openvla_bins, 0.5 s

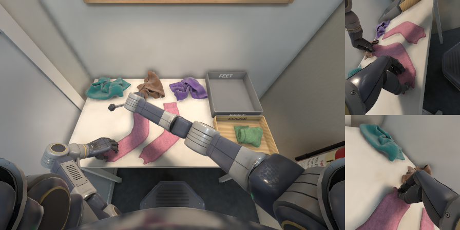R -203 -46 799, -2 47 88, -27 -85 45, 0, tips 14 37 125, 20 50 125, 5 50 126, -13 47 122, -28 49 109. L -306 194 695, 3 51 86, -78 55 -30, 35, tips 15 -22 124, 21 -72 126, 4 -71 125, -13 -73 122, -28 -74 109. Base. Head 0 58. Camera 1508, 0 -53 -85

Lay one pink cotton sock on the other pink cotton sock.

128 128 128 128 128 128 0 128 128 128 128 128 128 128 128 128 128 128 128 128 128 128 129 127 129 128 128 128 59 128 124 128 128 136 128 128 134 128 128 135 128 128 135 128 128 128 128 128 128
